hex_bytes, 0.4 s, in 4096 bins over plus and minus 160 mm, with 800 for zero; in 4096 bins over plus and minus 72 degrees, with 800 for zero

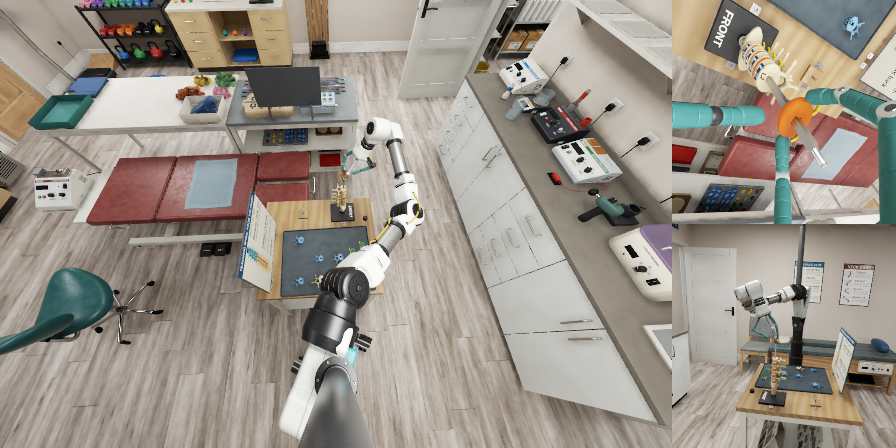R 51 869 740, -38 92 -2, -92 -38 -5, 45, tips 0 -25 168, 29 14 200, -27 13 200. Base. Head -69 61. Camera 2031, 0 88 47, 100 0 0

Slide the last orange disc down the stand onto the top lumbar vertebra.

8006C6AF3800800800D3C800800800800800800800800800800800800800800
